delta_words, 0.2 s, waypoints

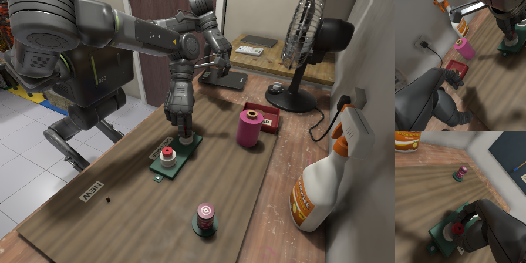R -26 383 460, 0 100 0, -6 0 -100, 19, tips 12 30 124, 24 64 125, 6 65 125, -10 43 57, -22 41 52. L 67 312 705, 0 100 0, -61 0 79, 57, tips 15 -10 124, 24 -83 125, 6 -83 125, -10 -40 66, -21 -39 59. Base. Camera 459, 1 65 76, 100 -2 0

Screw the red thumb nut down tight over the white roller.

R right 0 cw 10 close 15t506516495i498491497m500492497r499500499l500500499 L right 0t500500500i500500500m500500500r500500499l500500499 B500500500
